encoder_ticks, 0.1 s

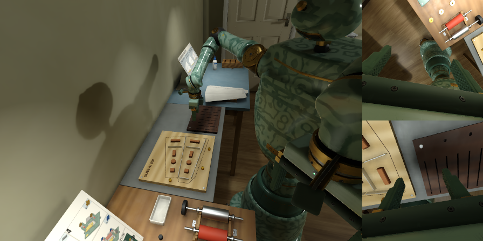R joints 43 101 -71 129 93 -68 92, 262 -442 117, 0 0 -100, -64 -77 0, 70. L joints 140 50 -113 97 160 -123 85, 451 291 443, 0 0 -100, 0 -100 0, 110. Torso joints 353. Base. Camera 678 357 762, -30 -74 -60, -90 43 -8
2540,3200,1236,3517,3110,1270,3100,70,3637,2620,765,3148,3871,652,3021,110,353,0,0,2048

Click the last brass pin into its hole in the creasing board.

done
